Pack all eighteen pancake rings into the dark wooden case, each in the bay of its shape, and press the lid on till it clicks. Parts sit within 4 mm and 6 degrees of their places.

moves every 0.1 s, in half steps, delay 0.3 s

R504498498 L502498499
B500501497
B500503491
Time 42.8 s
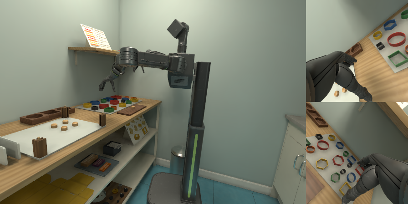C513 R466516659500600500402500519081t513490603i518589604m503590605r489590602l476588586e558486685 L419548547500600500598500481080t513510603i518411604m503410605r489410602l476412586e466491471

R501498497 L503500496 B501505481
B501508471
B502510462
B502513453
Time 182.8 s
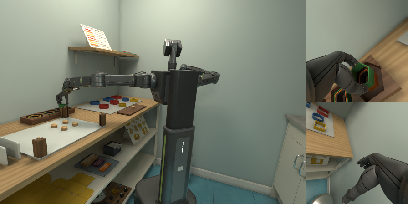C513 R560545669500600500456500590081t513490603i518589604m503590605r489590602l476588586e643517629 L330583560499600500593501464055t513494604i520426605m505426605r491465547l482465543e414528510

L507506501
L506510499
L504512498
L502512499
L502512499
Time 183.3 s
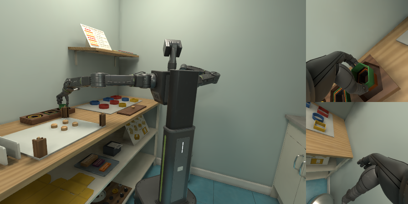C513 R560545669500600500456500590081t513490603i518589604m503590605r489590602l476588586e643517629 L331585560499600500594501465055t513494604i520426605m505426605r491465547l482465543e414528510

L502512499t500485499m501507500r500499500
L502512499
L502512499
L502512499
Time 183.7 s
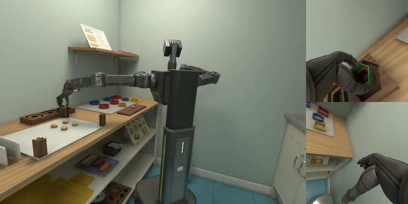C513 R560545669500600500456500590081t513490603i518589604m503590605r489590602l476588586e643517629 L330587560499600500594501465055t513494604i520426605m505426605r491465547l482465543e414528511

L502514499
L502512499
L500512500
L498510501
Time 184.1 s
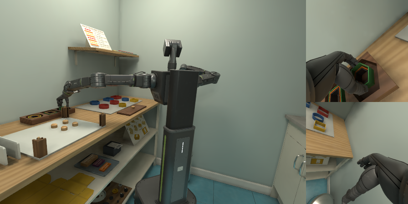C513 R560545669500600500456500590081t513490603i518589604m503590605r489590602l476588586e643517629 L330589560499600500594501465055t512494604i520426605m506426606r491464547l482465543e413528511

L498508501
hold
hold
hold
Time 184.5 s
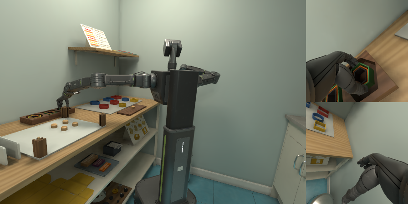C513 R560545669500600500456500590081t513490603i518589604m503590605r489590602l476588586e643517629 L330591561499600500594501465055t512494604i520426605m506426606r491464547l482465543e413529512

Lt502484499
hold
Lt499507500i500501500m500501500l501500500
Lt498509500i500501500m500499500
Lt497509499i500499500m500499500
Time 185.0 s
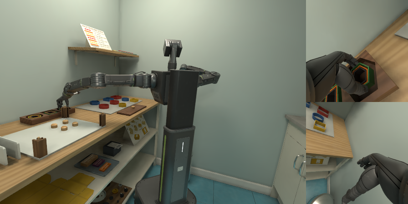C513 R560545669500600500456500590081t513490603i518589604m503590605r489590602l476588586e643517629 L330592561499600500594501465055t513494604i520426605m506426606r491464547l482465543e413529513

Lt498509499i500499500m500499500
Lt499502499
Lt500499500
hold
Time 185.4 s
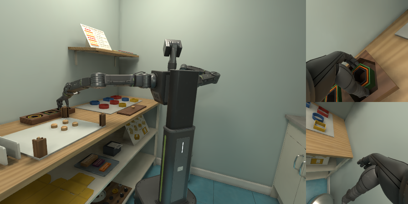C513 R560545669500600500456500590081t513490603i518589604m503590605r489590602l476588586e643517629 L330592561499600500594501465063t511502604i520426605m506427605r491464547l482465543e413529513

Lt500498500
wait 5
L503498501
L504500500
hold
hold
hold
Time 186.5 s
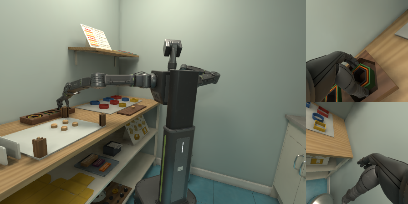C513 R560545669500600500456500590081t513490603i518589604m503590605r489590602l476588586e643517629 L330592561499600500594501465061t511500604i520426605m506426605r491464547l482465543e413529513

L502484499t502499500i500496500m499496500r500502508l500502506
L502470499t502505500i500490500m499489499
L502460499t502508500m499486500
L505458502i500494500m500491500r500501502l500500503
L520466517500506500500i500496500r500500501
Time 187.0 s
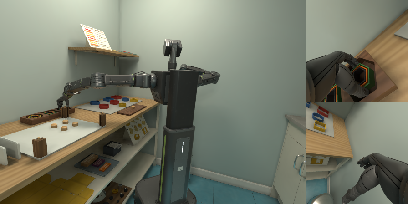C513 R560545669500600500456500590081t513490603i518589604m503590605r489590602l476588586e643517629 L330590561499600500594501465066t512500604i520422605m505422605r492466553l482467547e413529512

L538474537500514500500
L568482569500526500500
L594486594500534500500
L613488614502542499500
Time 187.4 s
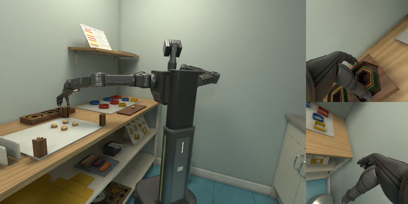C513 R560545669500600500456500590081t513490603i518589604m503590605r489590602l476588586e643517629 L331585562499600500593501463080t513508604i520414605m505413605r492467555l482467550e414528510

L622490623501544497500
L623492624501546497500
L623494626501546497500
L623496626502546499500
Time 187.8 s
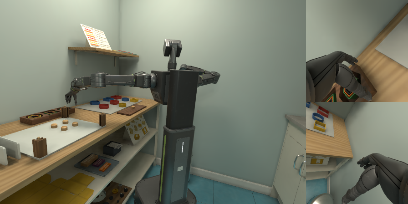C513 R560545669500600500456500590081t513490603i518589604m503590605r489590602l476588586e643517629 L348583580499600500583501444080t513508604i520413605m505413605r492466555l482467550e415527509

L623496624501546497500
L623496624502546499500
L623498624501546497500e479498573
L625500625502546499500e481496583
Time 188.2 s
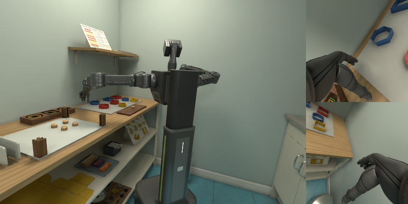C513 R560545669500600500456500590081t513490603i518589604m503590605r489590602l476588586e643517629 L365582598499600501568501427080t513508604i520414605m505413605r492466555l482467550e412528514

L623500624500546500500e484494593
L623500624500544500500e487496603
L622500623500544500500e494498608
L622500623502544499500e500500616
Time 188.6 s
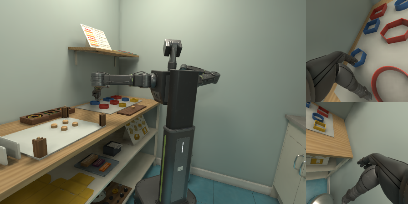C513 R560545669500600500456500590081t513490603i518589604m503590605r489590602l476588586e643517628 L387582622499600501544501410080t513508604i520414605m505413605r492466555l482467550e409527527

L622502623502546499500e508502619
L622502623502546499500e516502626
L622504623502544499500
L620506623502544499500
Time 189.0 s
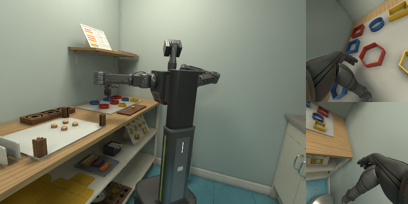C513 R560545669500600500456500590081t513490603i518589604m503590605r489590602l476588586e643517629 L404582640500600500523500403080t513508604i520414605m505413605r492466555l482467550e409527545

L620506623502544499500
L620508623502544499500
L622508623502544499500e576522634
L621512621502544499500e593524637
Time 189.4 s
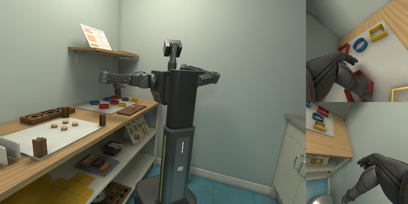C513 R560545669500600500456500590081t513490603i518589604m503590605r489590602l476588586e643517628 L424583661500600500498500400080t513508604i520414605m505413605r492466555l482467550e414528567

L616512616502544499500
L595514596503536501500
L568512569503526501500
L536508536
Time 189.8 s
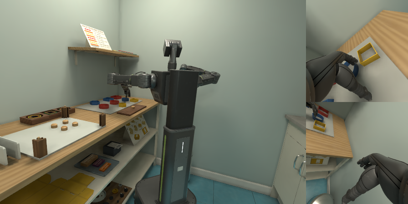C513 R560545669500600500456500590081t513490603i518589604m503590605r489590602l476588586e643517628 L446585684501600500469500405080t513508604i520414605m505413605r492466555l482467550e427532589

L514504515
L503502501
L499500498502500499500
hold
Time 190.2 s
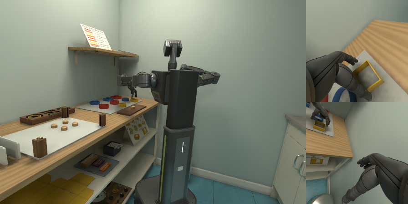C513 R561545669500600500456500590081t513490603i518589604m503590605r489590602l476588586e643517628 L455587693500600500459500409080t513508604i520414605m505413605r492466555l482467550e438535599

hold
hold
L498502492
L499506489
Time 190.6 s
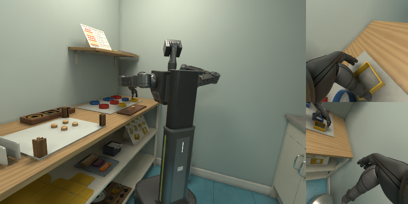C513 R561545669500600500456500590081t513490603i518589604m503590605r489590602l476588586e643518628 L455587694501600501458501409080t513508604i520414605m505413605r492466555l482467550e438535599

L499514489
L499520494
L500524496
L500520496
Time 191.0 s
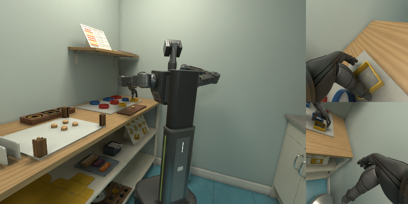C513 R561545669500600500456500590081t513490603i518589604m503590605r489590602l476588586e643518628 L455588693501600501459501409080t513508604i520414605m505413605r492466555l482467550e437536598

L500514496
hold
hold
hold
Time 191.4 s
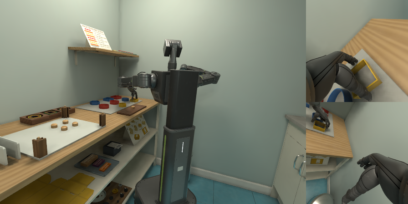C513 R561545669500600500456500590081t513490603i518589604m503590605r489590602l476588586e643518628 L455592693501600501459501409080t513508604i520414605m505413605r492466555l482467550e438538598

hold
hold
L498496496
L496496496
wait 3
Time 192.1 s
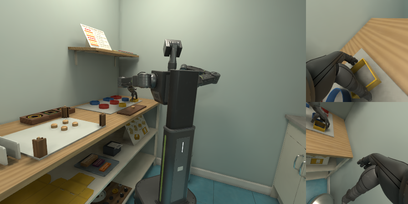C513 R561545669500600500456500590081t513490603i518589604m503590605r489590602l476588586e643518628 L454592693501600501459501409080t513508604i520414605m505413605r492466555l482467550e438538598

Lt500496500i500502500m500502500
Lt500494500i500504500m500504500
Lt500494500i500504500m500505500
Lt500495500i500504500m500505500
Lt499494500i500505500m500505500
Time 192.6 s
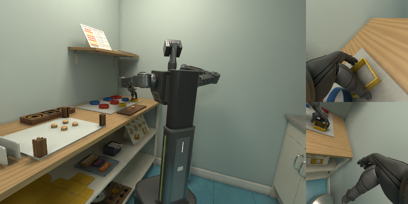C513 R561545669500600500456500590081t513490603i518589604m503590605r489590602l476588586e643518628 L454592692501600501459501409076t513504604i520416606m505415605r492466555l482467550e438538598

Lt499494500m500505500
Lt500499500i500499500m500505500
Lt501494501i500501501m500501500
Lt501489501i500504501m500503500r500500498l500500498
